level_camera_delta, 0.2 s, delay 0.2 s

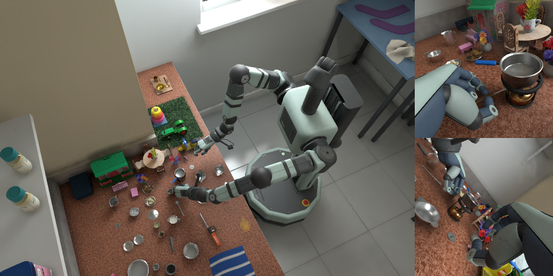R -63 1486 752, -42 87 -25, -75 -49 -44, 13, tips 15 22 91, 14 57 92, 5 36 62, -8 34 55. L -152 1531 605, -11 80 59, 98 0 18, 0, tips 15 -29 90, 16 -45 92, 5 -36 57, -8 -35 51. Base. Camera 1557, -1 87 50, 100 1 0

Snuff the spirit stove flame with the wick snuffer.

R500500500500500500501t500499500i500500500m500500499r500500500 L499500498493501499500t500498499i500502499m500500500r500500500 B500500500
